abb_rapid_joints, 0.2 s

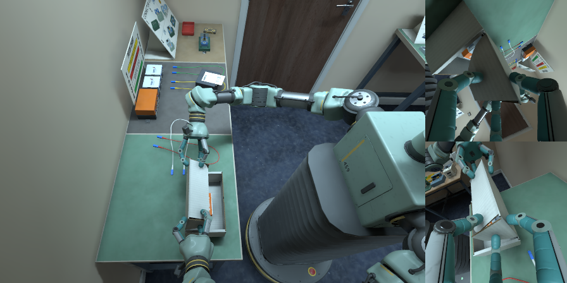R joints 61 34 -44 74 135 -93 109, 596 -116 1036, 5 84 -53, 62 -45 -65, 43, tips 0 -34 145, 26 13 145, -22 12 144. L joints 60 32 -43 76 132 -92 -127, 592 89 1032, 4 -84 -54, 99 -3 12, 55, tips 0 35 146, 30 -17 146, -32 -19 146. Torso joints 401. Base. Camera 577 277 1774, -5 -55 -83, -100 3 4
T_ROB_R: MoveAbsJ [61.1,34.3,-43.9,74.2,135.4,-93.1,108.9], vmax, fine, tool0;
T_ROB_R: g_MoveTo 43.1;
T_ROB_R: Set_thumb [0.0,-34.3,145.4];
T_ROB_R: Set_index [26.3,12.9,144.7];
T_ROB_R: Set_middle [-22.0,12.1,143.8];
T_ROB_L: MoveAbsJ [59.7,31.6,-42.7,76.4,131.6,-91.9,-127.3], vmax, fine, tool0;
T_ROB_L: g_MoveTo 54.9;
T_ROB_L: Set_thumb [0.0,35.0,145.6];
T_ROB_L: Set_index [30.0,-17.1,145.6];
T_ROB_L: Set_middle [-31.6,-18.9,145.8];
Set_torso [401.4];
Set_base [0.0,0.0,0.0];

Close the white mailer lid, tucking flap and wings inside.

T_ROB_R: MoveAbsJ [53.4,36.8,-39.1,84.2,128.3,-85.0,102.2], vmax, fine, tool0;
T_ROB_R: g_MoveTo 27.3;
T_ROB_R: Set_thumb [0.0,-25.8,143.8];
T_ROB_R: Set_index [12.4,8.3,141.0];
T_ROB_R: Set_middle [-17.1,10.7,142.8];
T_ROB_L: MoveAbsJ [52.2,33.9,-37.8,86.8,123.6,-84.3,-133.5], vmax, fine, tool0;
T_ROB_L: g_MoveTo 37.1;
T_ROB_L: Set_thumb [0.0,30.4,145.2];
T_ROB_L: Set_index [25.5,-14.7,145.1];
T_ROB_L: Set_middle [-24.9,-14.6,144.9];
